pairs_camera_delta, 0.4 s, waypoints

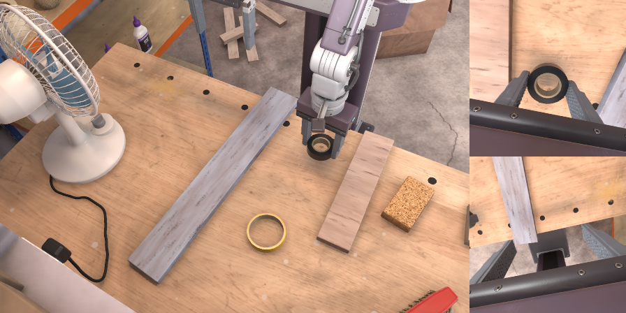R -21 -260 878, 9 54 84, -86 -38 33, 110. L 194 -25 930, 9 54 84, -82 -44 37, 61. Camera 840, -9 -54 -84

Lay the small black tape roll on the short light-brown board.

R: position x=+0 y=+0 z=+0 rotation rx=-0.1 ry=+0.0 rz=+0.0 | L: position x=+6 y=-4 z=-21 rotation rx=+0.2 ry=+0.1 rz=-0.1 grip=-10
